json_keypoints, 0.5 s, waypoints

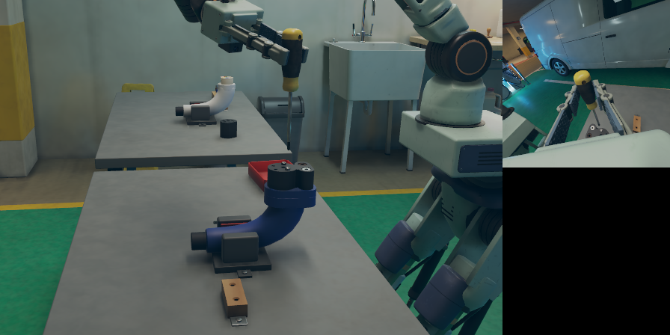R 459 239 371, -51 82 -27, 85 52 -2, 32. Base. Camera 662 1175 476, -15 -94 -30, -99 15 2
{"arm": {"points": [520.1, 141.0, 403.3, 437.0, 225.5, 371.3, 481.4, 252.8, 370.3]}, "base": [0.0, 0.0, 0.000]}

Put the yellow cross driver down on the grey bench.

{"arm": {"points": [526.4, 129.6, 416.0, 456.0, 218.3, 375.0, 472.9, 229.3, 374.8]}, "base": [0.2, 0.0, 0.000]}
